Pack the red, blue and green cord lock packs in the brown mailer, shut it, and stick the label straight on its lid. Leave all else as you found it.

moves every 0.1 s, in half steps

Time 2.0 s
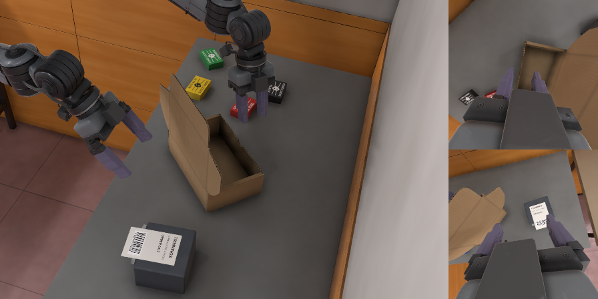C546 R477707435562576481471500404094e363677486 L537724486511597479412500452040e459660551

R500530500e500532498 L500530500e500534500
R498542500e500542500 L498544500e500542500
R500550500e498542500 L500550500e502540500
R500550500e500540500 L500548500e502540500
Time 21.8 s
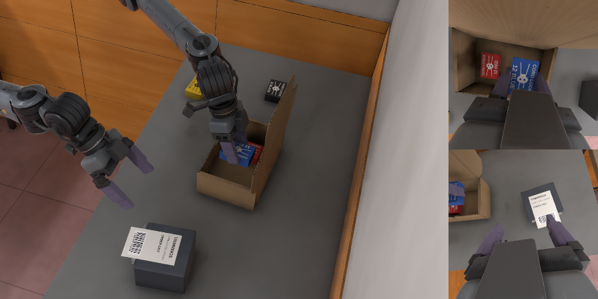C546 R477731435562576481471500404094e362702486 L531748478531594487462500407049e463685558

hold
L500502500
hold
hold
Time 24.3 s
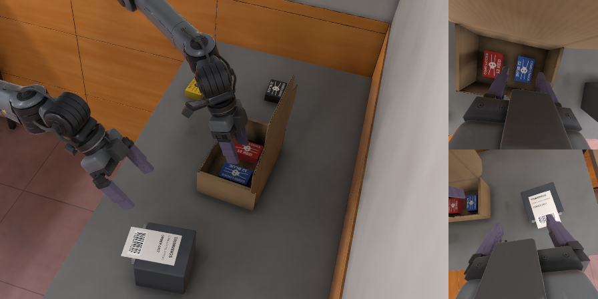C546 R477731435562576481471500404094e363702486 L531748483533594488467499406059e460689563

L482478627502476502500
L482488631502476502500
L482494631500474500500
L481498633500474500500
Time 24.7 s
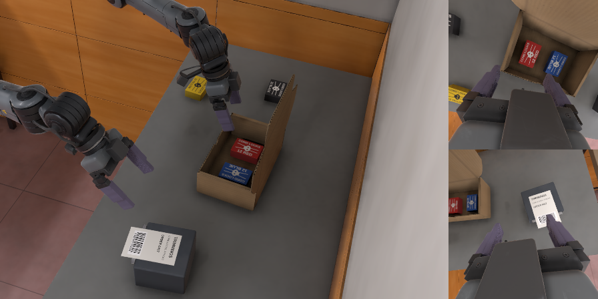C546 R477731435562576481471500404094e363702486 L527744508534594493482499402094e448699582

L481504633502474500500
L482508631502474500500
L482510631500474500500
L479512633500474500500
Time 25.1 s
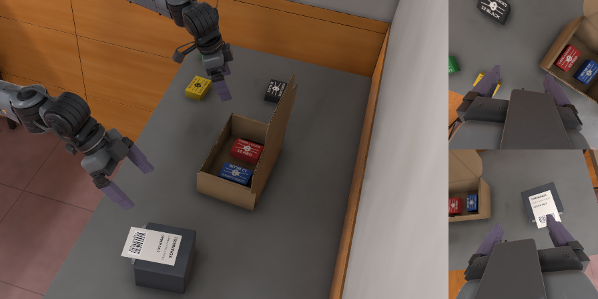C546 R477731435562576481471500404094e363702486 L523745541534594501504499400094e434702597

L480514631502476500500
L482516629502476500500
L482520629502474500500
L482524627500474500500e449496531
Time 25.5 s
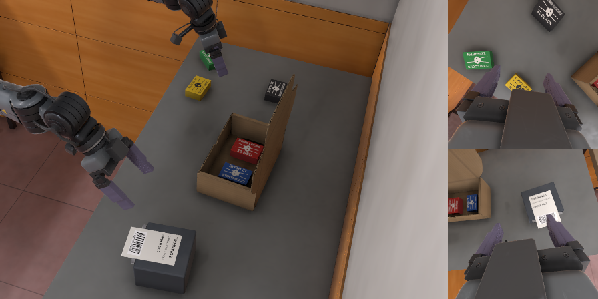C546 R477731435562576481471500404094e363702486 L518749570533594508523500403094e420703607

L482528625500476500500e453494526
L483528621502478500500e458494520
L483524595502482500500e468494515
L488518567500486500500e481496510
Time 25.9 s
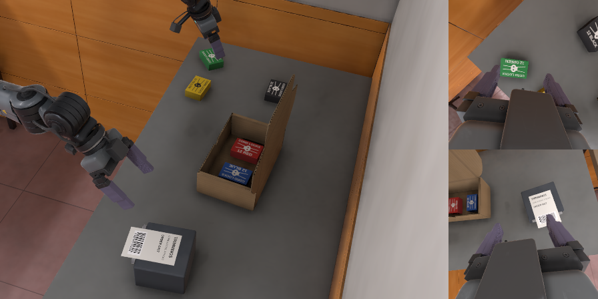C546 R477731435562576481471500404094e363702486 L515754593532594513538500407094e410702611

L495508536
hold
hold
hold
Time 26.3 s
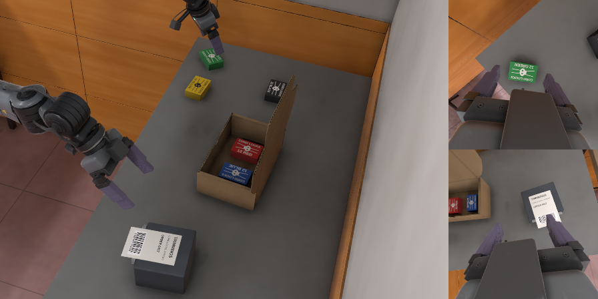C546 R477731435562576481471500404094e363702486 L513756600531594514542500409094e409701611

L502524498
L504548498502498500500
L502556498
L500552498
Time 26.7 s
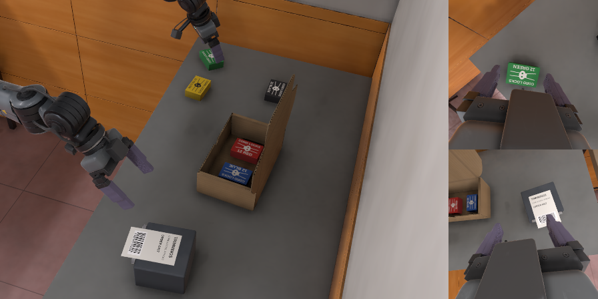C546 R477731435562576481471500404094e363702486 L514764600531594515543501410094e412700617

L498542498
L500528500
L500514500
hold
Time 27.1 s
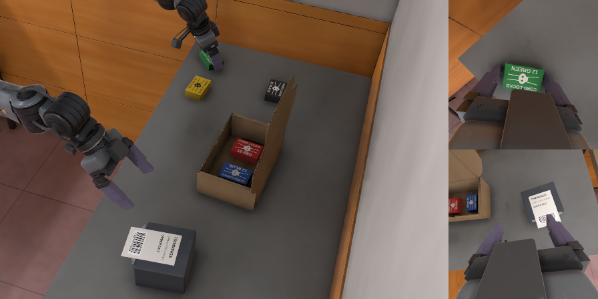C546 R477731435562576481471500404094e363702486 L514771599531594515543501409094e414699619

hold
L500500502500500500472
hold
L500500500
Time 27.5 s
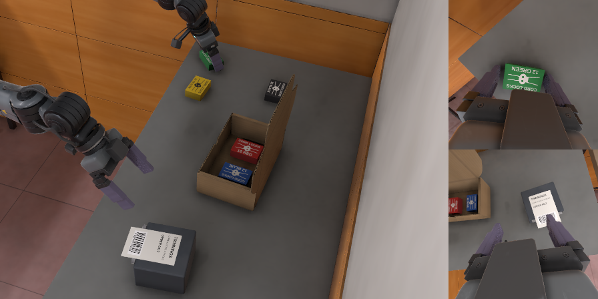C546 R477731435562576481471500404094e363702486 L514771600531594515542501409094e413699619

hold
hold
hold
hold
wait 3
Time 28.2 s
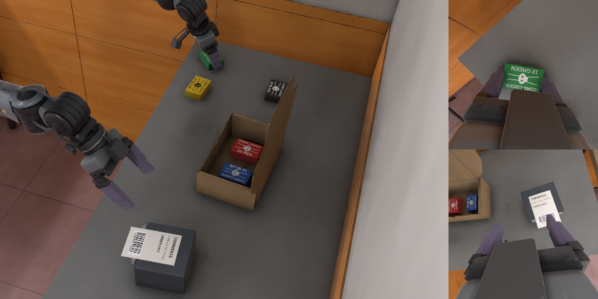C546 R477731435562576481471500404094e363702486 L514771600531594515543501409074e413699619

L500476500
L501450494500502500500
L503442466500506500500
L510448437500512500500
